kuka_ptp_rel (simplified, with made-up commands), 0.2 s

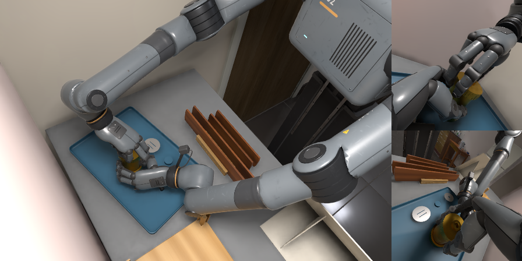R joints 62 16 -38 35 84 -94 -105, 617 -101 102, 0 -1 -100, -59 81 -1, 77, tips 17 0 123, 28 94 125, 6 94 124, -13 40 66. L joints 67 18 -123 51 -64 -36 -109, 616 -101 50, 18 -91 -37, -98 -19 1, 48, tips 17 -14 124, 26 -78 124, 6 -79 125, -14 -43 57. Torso joints 746. Base. Camera 723 312 832, -35 -45 -82, -87 47 12

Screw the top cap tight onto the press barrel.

R: PTP_REL {A1 -0.76, A2 0.63, A3 0.13, A4 1.79, A5 -0.03, A6 -0.18, A7 0.79}
R: GRIP(63.9)
R: SET_thumb({thumb_x 0.3, thumb_y 9.5, thumb_z 0.0})
R: SET_index({index_x -0.8, index_y -7.7, index_z 0.0})
R: SET_middle({middle_x 0.0, middle_y -8.4, middle_z 0.0})
L: PTP_REL {A1 0.01, A2 0.00, A3 0.01, A4 0.02, A5 0.03, A6 0.01, A7 -0.05}
L: GRIP(33.7)
